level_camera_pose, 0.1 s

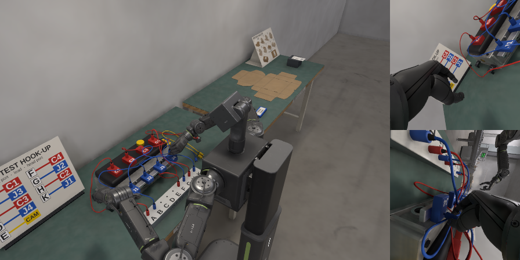R -126 1006 1214, -81 58 9, -12 -1 -99, 3, tips 12 28 104, 13 49 105, 5 38 53, -8 36 47, -18 35 43. L -346 903 770, -31 95 8, 58 25 -78, 15, tips 12 -20 104, 13 -58 105, 5 -36 62, -8 -34 56, -18 -33 50. Base. Camera 1137, 0 58 82, 100 -1 0
R468752554419558509488499401003t500500500i500500500m500500500r500500500l500500500 L413726442469595508558525422015t500500500i500500500m500500500r500500500l500500500 B500500500

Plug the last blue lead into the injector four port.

R468753553420559509488499401000t503525488i505474487l500499501 L413726443
